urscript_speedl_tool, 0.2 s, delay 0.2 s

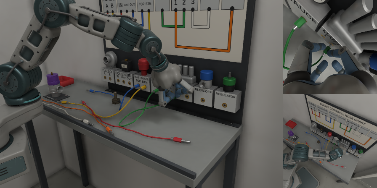R 117 336 834, 40 83 38, 74 -5 -67, 32, tips 0 -31 158, 1 0 152, 0 20 124, -21 0 124. Base. Camera 431, -2 36 93, 100 5 0

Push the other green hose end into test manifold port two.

speedl(in_tool([-0.040, -0.009, -0.010, 0.06, -0.11, -0.12]), a=5)
rq_move(203)
set_thumb([0.000, 0.000, 0.000])
set_index([0.005, 0.000, -0.001])
set_middle([0.000, 0.000, 0.000])
set_ring([0.000, 0.000, 0.000])
set_base([0.000, 0.000, 0.00])
